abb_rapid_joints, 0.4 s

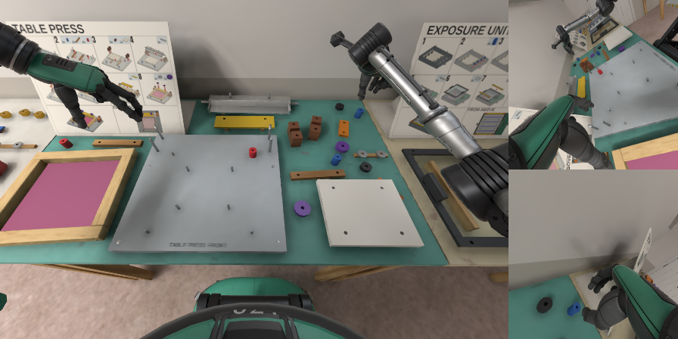R joints 68 32 -47 71 7 -93 74, 681 -359 98, 12 -19 -97, 54 -81 23, 34, tips 15 22 124, 23 71 125, 7 72 126, -10 40 66, -21 39 60. L joints 48 62 -17 94 100 -95 -53, 480 328 158, 0 0 -100, -26 97 0, 96, tips 15 12 123, 24 -105 124, 6 -106 125, -10 -40 66, -21 -39 60. Torso joints 221. Base. Head 0 46. Camera 144 0 440, 57 0 -82, 0 -100 0
T_ROB_R: MoveAbsJ [68.2,32.3,-46.7,71.3,7.3,-92.7,73.7], vmax, fine, tool0;
T_ROB_R: g_MoveTo 34.1;
T_ROB_R: Set_thumb [15.0,22.3,124.2];
T_ROB_R: Set_index [23.4,71.1,125.4];
T_ROB_R: Set_middle [6.6,71.8,125.6];
T_ROB_R: Set_ring [-9.9,40.3,66.1];
T_ROB_R: Set_little [-21.4,38.6,60.0];
T_ROB_L: MoveAbsJ [47.9,61.9,-17.1,94.4,100.4,-94.9,-53.3], vmax, fine, tool0;
T_ROB_L: g_MoveTo 96.0;
T_ROB_L: Set_thumb [15.1,12.3,123.0];
T_ROB_L: Set_index [23.9,-105.4,124.3];
T_ROB_L: Set_middle [5.9,-106.2,125.3];
T_ROB_L: Set_ring [-10.2,-40.1,65.9];
T_ROB_L: Set_little [-21.4,-39.3,59.6];
Set_torso [221.0];
Set_base [0.0,0.0,0.0];
Set_head [0.1,46.3];

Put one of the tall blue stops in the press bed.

T_ROB_R: MoveAbsJ [66.5,30.4,-47.4,66.7,4.3,-90.0,78.0], vmax, fine, tool0;
T_ROB_R: g_MoveTo 34.5;
T_ROB_R: Set_thumb [15.1,22.4,124.2];
T_ROB_R: Set_index [23.4,70.9,125.4];
T_ROB_R: Set_middle [6.6,71.7,124.8];
T_ROB_R: Set_ring [-10.0,40.3,65.8];
T_ROB_R: Set_little [-21.2,38.6,60.1];
T_ROB_L: Set_thumb [15.1,12.0,123.1];
T_ROB_L: Set_index [23.1,-105.7,124.2];
T_ROB_L: Set_middle [6.0,-106.2,125.3];
T_ROB_L: Set_ring [-10.5,-41.0,66.5];
T_ROB_L: Set_little [-20.7,-38.8,60.3];
Set_base [-0.1,0.0,0.0];
